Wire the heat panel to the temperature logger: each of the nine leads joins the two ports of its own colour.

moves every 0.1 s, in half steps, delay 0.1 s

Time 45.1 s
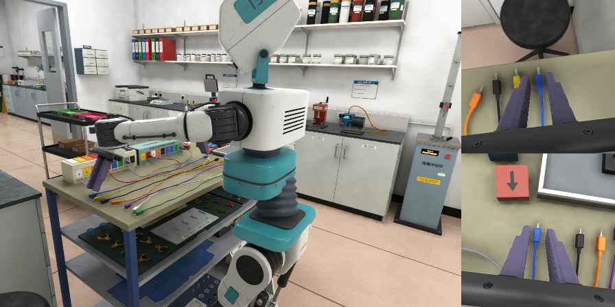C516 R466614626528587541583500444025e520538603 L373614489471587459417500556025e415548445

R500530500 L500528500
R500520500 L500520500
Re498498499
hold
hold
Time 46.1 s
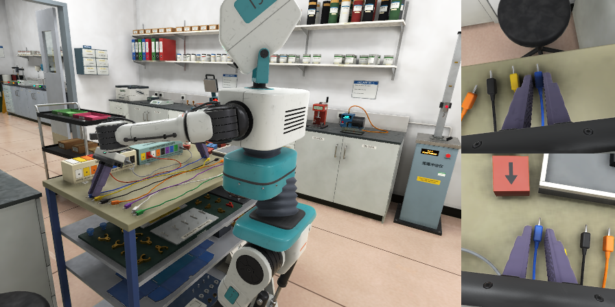C516 R467618625528586542583500445012e520539603 L374618489471587459418500557012e415549446

L496504502
hold
hold
R499492502500492500500 L496492502502506501500
R497478501500484500500 L497478505502514501500
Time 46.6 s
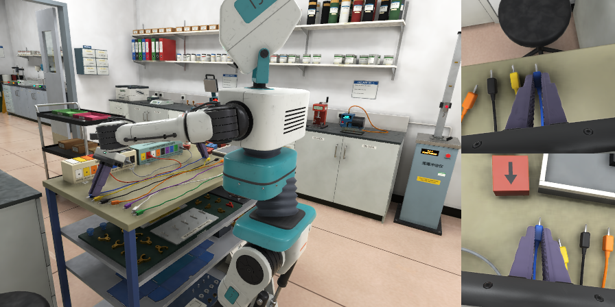C516 R466617625527586542585500447012e520539603 L374617489471587460419500558012e415549445

R493458500500476500500 L499458509500524500500
R487444498500468500500 L502444518500532500500
R479442498500464500500 L502442533500536500500
R471446497500464500500 L501446544498538499500
R465462498500464500500e504474501 L503462553498538499500
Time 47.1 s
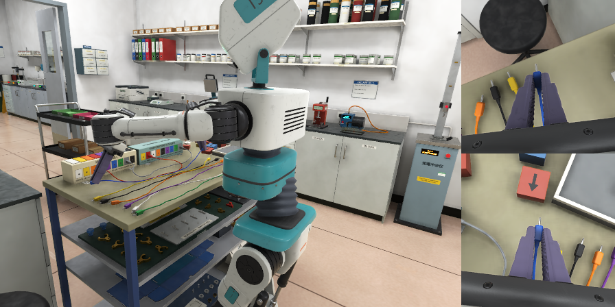C516 R462603625513587549597500474012e526532606 L374603496460587470440500580012e414542442

R462480499500464500500e503480499 L504480555500536500500
R461492498500464500500 L502492557500538500500
R462498496500462500500 L501496559502538501500
R462502496500462500500 L502500557502538501500
R462502496500462500500 L502500557500538500500
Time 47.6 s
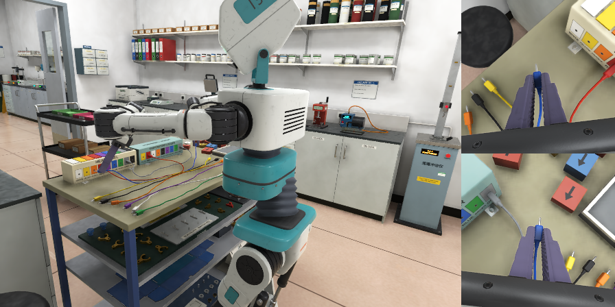C516 R451601624495586550600500510012e526529606 L375600512452586486472500596012e414540446

R462500496499462502500 L502500557500536500500
R463500497499464502500 L502500557502536501500
R463500497500464500500 L504500558502538501500
R462500496502462501500e502496501 L505500557500538500500
R462500496502462501500 L504500555500538500500
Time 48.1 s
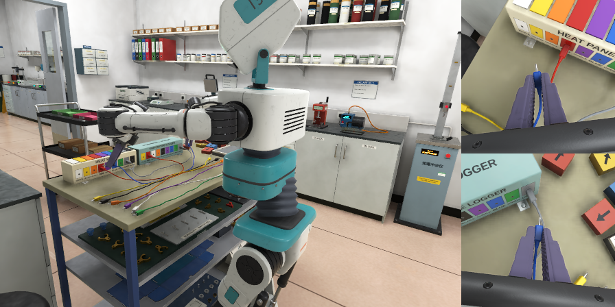C516 R440601623478586545589500545012e528529607 L376600528450586504508500600012e415540450

R463498497500462500500 L502500557500538500500
R463500497499464502500 L502502557500536500500
R461504498499464502500 L502502557503536499500
R462510499500462500500 L500510553503538499500
R465518498500464500500 L497520547500536500500
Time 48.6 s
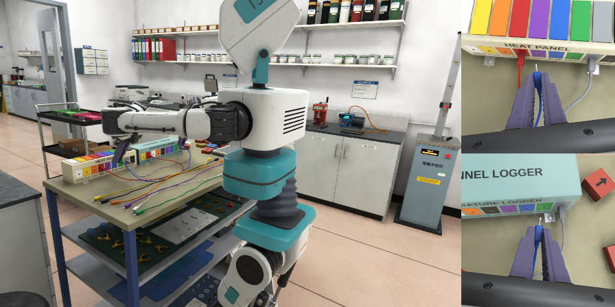C516 R430602623463586534568500573012e529531607 L376601544455586522543500590012e416540454

R473530501500474500500 L495530535500528500500
R483536503502482501500 L494536523502518501500
R492530502 L497530512502508501500
R496518502500498500500 L498518503
R499508502 L498506499
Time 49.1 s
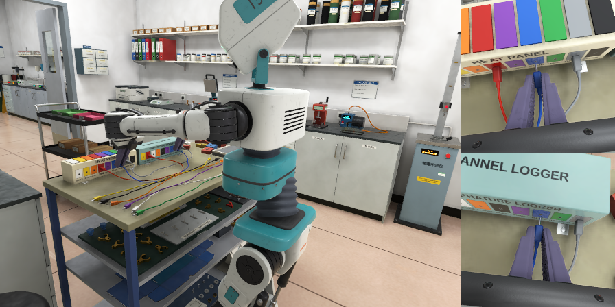C516 R425609623458586529556500583012e527536607 L375609550458586529556500583012e417544456

R500502500
L500500500
hold
hold
R499498502 L497500501
R495498504 L493502503
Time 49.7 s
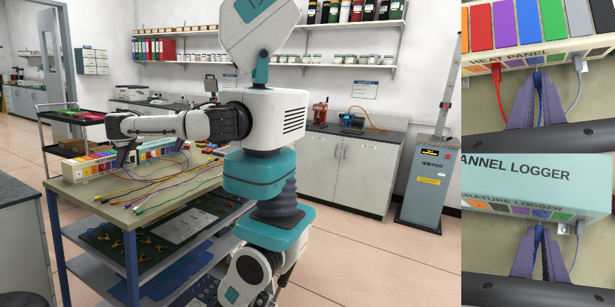C516 R425609623458586528556500583012e527536607 L375609550458586529556500583012e417544457

R487500508e491496496 L490502508
R483500510e484496492 L485500512
R482500512 L482500512
R482500512502500501500 L482500512501500503500
R484500509502500504500 L484500509
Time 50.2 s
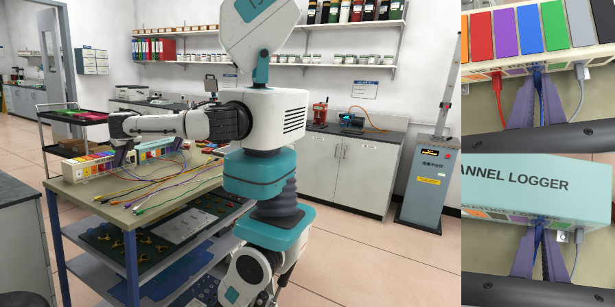C516 R422609625459587528556500583012e523536605 L371610552458586528556500583012e418545460

R487500508 L487500508502500504500
R488500507504500505500 L488500507504500505500
L490500508506500506500
R488500507503500507500
hold
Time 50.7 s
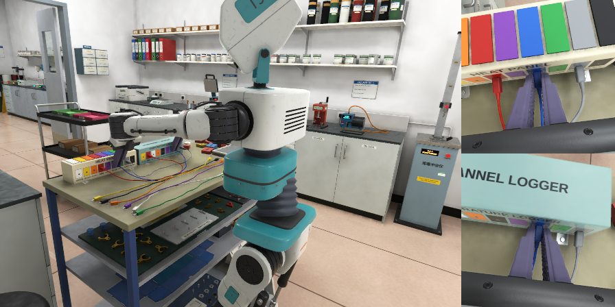C516 R421609626458586529556500583012e523537605 L371610552457585529556500583012e418545460

hold
R495500504501500503510 L495500504502500501510
R499500502500500500508 L499500502500500500508
R500500500 L500500500
hold
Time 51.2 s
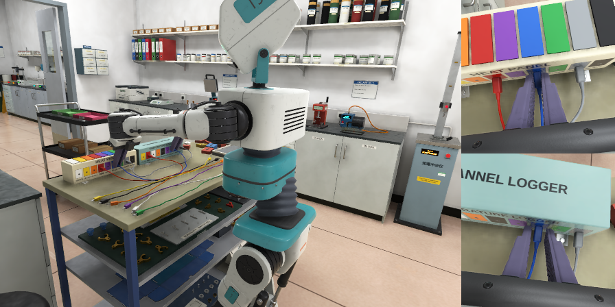C516 R421609626457586529556500583021e524537605 L371610552457586529556500583022e418545460

hold
hold
L500500500
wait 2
R504490498500506500500 L502488497500494500500
R508478496500512500500 L506476494500486500500
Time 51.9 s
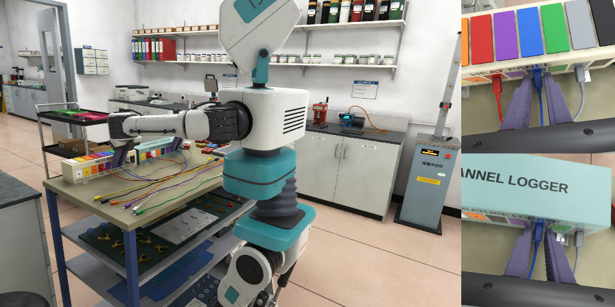C516 R422609626457586530557500582020e524536605 L371609552457586529555500583020e418544460

R519464493500518500500 L512464482500476500500
R529460489500526500505 L519460469500470500505
R542470485500530500500e514470505 L521470454500466500500
R550484483498530499500 L520484441500464500500
R549494488498530499500 L515494438498464499500
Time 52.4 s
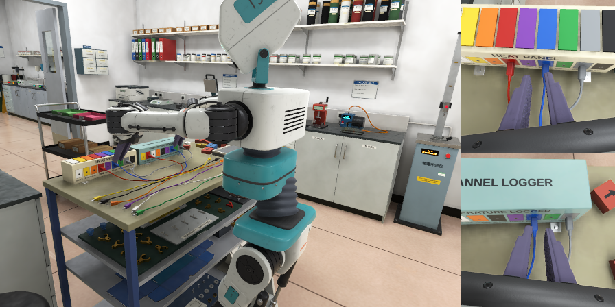C516 R430601623465585538574500568023e527530607 L376601543451585517532499595025e416540456

R547498491500530500500 L511498440499464497500
R543502493499528497500 L508502442499464497500
R538502494499528497500 L505502443498464499500
R538500494498530499500 L505502443498466499500
R539500495498530499500 L505500443500466500500
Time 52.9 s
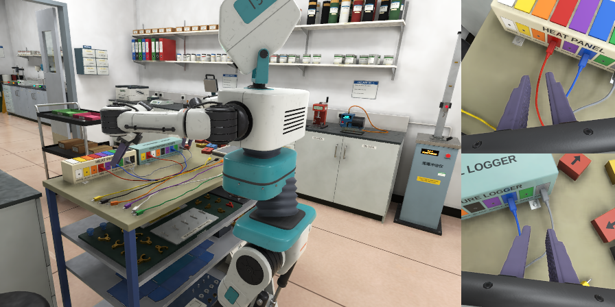C516 R442601620477586546590500545025e529529607 L378600527449586499498500600025e415539452

R539500495500530500500 L503500442500464500500
R538502494500530500500 L504500445498464499500
R539502495498530499500e498494499 L504502445499464497500
R539502495498530499500 L505502443499464497500e498510484
R538502494500530500500 L505504443500466500500
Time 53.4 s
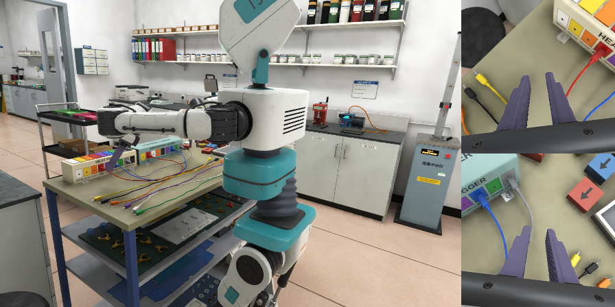C516 R453601619491586550599500517025e529528607 L379600511453586483464499593025e415541447

R539506492500528500500 L504508445500466500500
R539514495498528499500 L504514445498464499500e498496484
R539520495498530499500 L505520443498464499500e498490482
R539526495500530500500 L505524443500466500500e497488479
R538526494500530500500 L504526445500466500500e498494477
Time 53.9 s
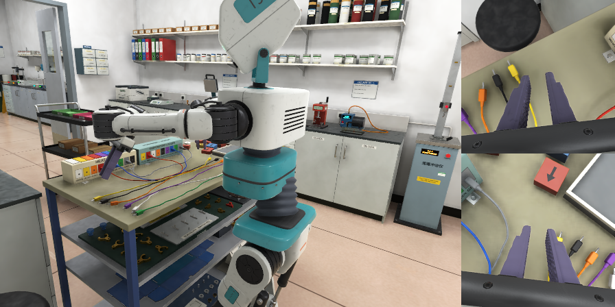C516 R464604617505587550599501489025e530531608 L380604495461586468435500576025e414540442

R535524495498530499500 L503524449500464500500e500504483
R529522496498528499500 L504522459501466498500e500508490
R520516499500520500500 L503516471501474498500e500506493
R513510499500514500500 L502508482500484500500e499496497
L501504491500492500500
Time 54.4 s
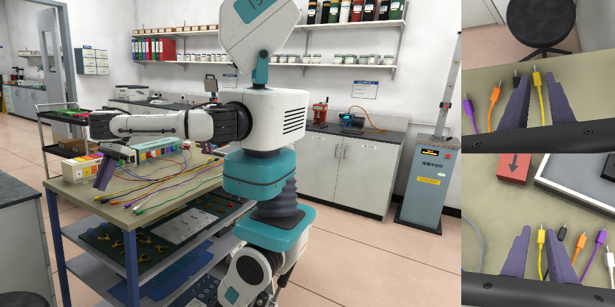C516 R471610616517587547594500465025e529534608 L381610484473587459416500554025e414540439

hold
hold
hold
R501502498500496500500 L499502502
R503504499500492500500 L499504502
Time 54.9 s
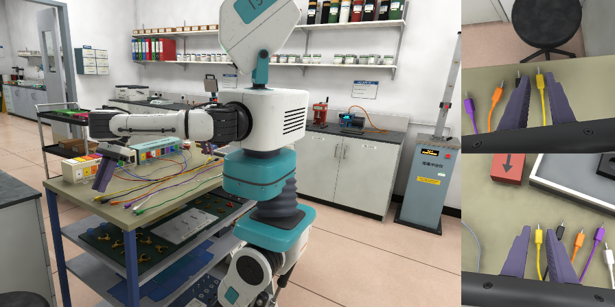C516 R472610616518587546593500464025e529534608 L381610483474587458415500552025e414540439

R503512499500488500500 L498512499
R503522499500486500500 L498522499500498500500
R503528499500490500500 L497528501
R503530499500496500500e500504500 L497528501
R501524498e494502498 L500524500
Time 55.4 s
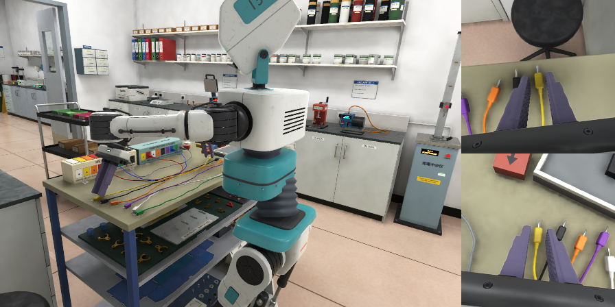C516 R473615616513587548596500473025e531536609 L381615483474587458414500552025e414543440

R498514499e496504499 L500516500
R500508500e498506496 L500508500
hold
hold
R500504500500498500475 L500504500500500500475
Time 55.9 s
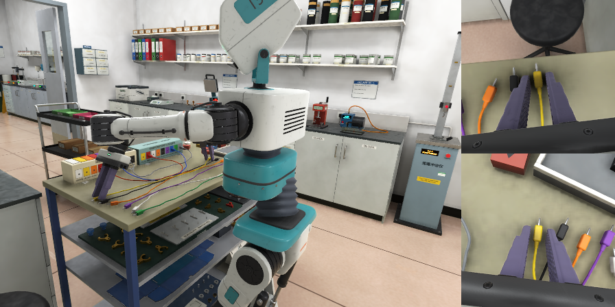C516 R473618616513587548596500473025e531536608 L381618483474587458414500552025e414544440

hold
hold
hold
hold
hold
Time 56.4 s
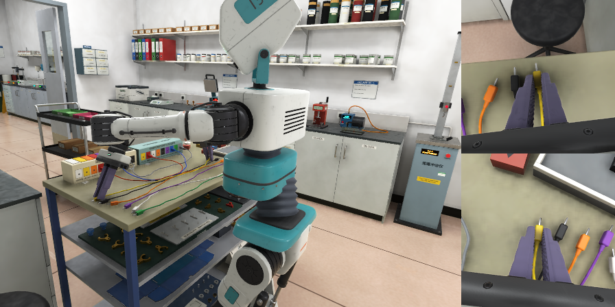C516 R473618615513586549596500474012e531536608 L381618483474587457414500551012e414544440

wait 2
R496492502498496499500 L496492502500506500500
R494478501498490499500 L496478502500514500500
R489458495500482500500 L494456506500524500500
R479444488502476501500 L493444510500532500500
R464440483500474500500 L489442519500534500500
